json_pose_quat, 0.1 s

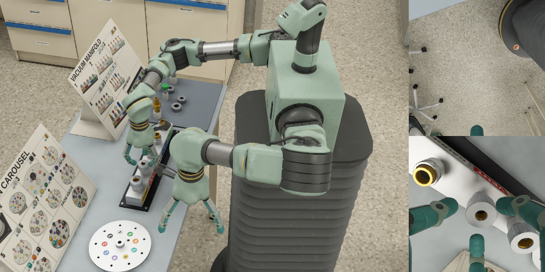R 498 -34 958, 0 -1 -100, 10 99 -1, 46, tips 0 -31 146, 27 15 146, -27 15 146. L 326 360 1162, 0 0 -100, 0 -100 0, 142, tips 0 82 147, 71 -41 147, -71 -41 147. Base. Camera 298 1178 2190, 0 -73 -68, -100 -1 1
{"right": {"position": [0.498, -0.034, 0.958], "rotation": [0.000, 0.052, 0.999, -0.003], "gripper": 0.046, "thumb": [0.000, -0.031, 0.146], "index": [0.027, 0.015, 0.146], "middle": [-0.027, 0.015, 0.146]}, "left": {"position": [0.326, 0.360, 1.162], "rotation": [0.001, 1.000, 0.001, 0.000], "gripper": 0.142, "thumb": [0.000, 0.082, 0.147], "index": [0.071, -0.041, 0.147], "middle": [-0.071, -0.041, 0.147]}, "base": [0.000, 0.000, 0.000]}

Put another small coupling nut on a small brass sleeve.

{"right": {"position": [0.490, -0.071, 0.974], "rotation": [0.000, -0.031, 1.000, -0.003], "index": [0.027, 0.015, 0.147]}}
